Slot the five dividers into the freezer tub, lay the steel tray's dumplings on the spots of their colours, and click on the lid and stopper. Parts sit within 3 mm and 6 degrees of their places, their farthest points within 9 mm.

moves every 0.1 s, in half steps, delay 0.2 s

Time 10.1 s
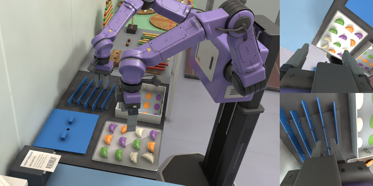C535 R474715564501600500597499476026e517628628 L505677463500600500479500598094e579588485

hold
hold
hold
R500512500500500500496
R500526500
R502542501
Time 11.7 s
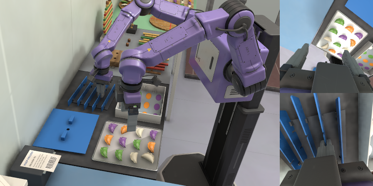C535 R474727564500600500597500476002e515634626 L505677463500600500479500598094e579588485

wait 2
R500482500
R500460500
R503434499
R509422499
R531428495
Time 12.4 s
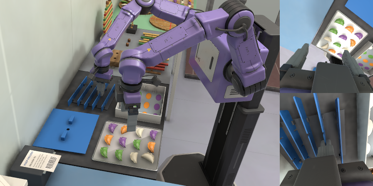C535 R474722564499600500597501476002e516631627 L505677463500600500479500598094e579588485

R558444492
R593468486499498497500
R619486483498496499500
R642500479498494499500e519466519
R650506478498494499500
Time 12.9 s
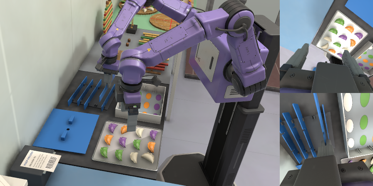C535 R486711562499600499597501477002e520623632 L505677463500600500479500598094e579588485

R655508477496492499500
R655510477
R649510477496494499500
R637510480496494499500
R609508483
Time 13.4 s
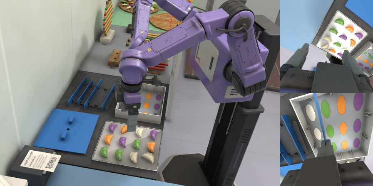C535 R518712557499600497598501481002e522617632 L505677463500600500479500598094e579589485

R580504488499496497500
R544502494
hold
hold
hold
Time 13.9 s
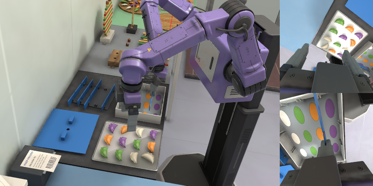C535 R534713555500600496599500484002e522616628 L505677463500600500479500598094e579589485

hold
R500502500
R500506500499500502500
R500512500
R500514500
R500514500
R501512504
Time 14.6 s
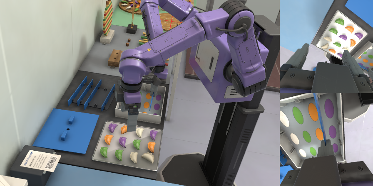C535 R534715555499600496599500484002e522617628 L505677463500600500479500598094e579589485

R502512507
R503510505503500499500
R501510503505500497500
R500510500507500498500
R500512500506500500500
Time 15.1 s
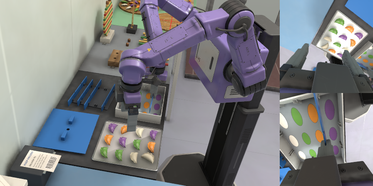C535 R534717555499600496599500484002e521618627 L505677464500600500479500598094e579589485

R499514497
R499514497
R501514498
R500514500
R500514500
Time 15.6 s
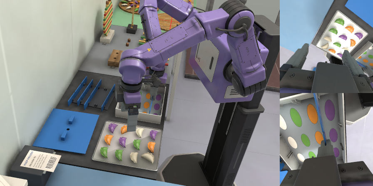C535 R534720555500600500599500484002e521619624 L505677463500600500479500598094e579589485

R500514500
R500514500
R500514500
R500516500
R500516500
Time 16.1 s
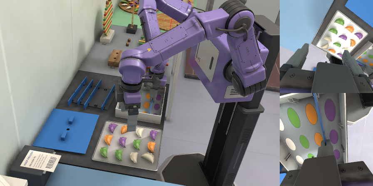C535 R534723555500600500599500484002e520621623 L505677463500600500479500598094e579589485

R500514500
R500514500
R500512500500500500516
hold
hold
